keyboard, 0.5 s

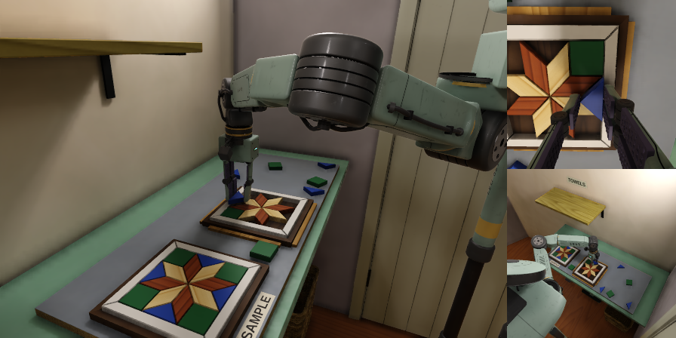R -31 347 718, 0 100 0, -92 0 38, 30. Base. Camera 1164, 1 37 93, 100 -2 0

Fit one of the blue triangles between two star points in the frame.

> f9 x7
